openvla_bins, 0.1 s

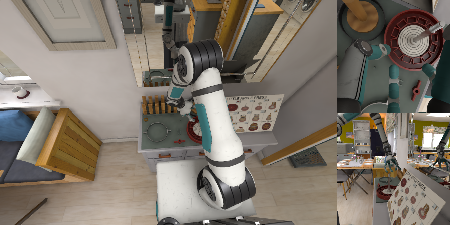R 155 -8 981, 53 28 80, -33 94 -10, 55, tips 0 -22 146, 112 -36 130, 37 51 146, -13 18 147, -112 -36 130. Base. Camera 1017, 0 -55 -83

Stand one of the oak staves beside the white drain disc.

124 124 132 142 133 161 77 128 128 128 128 128 128 126 126 128 128 128 128 128 128 128 128 128 128
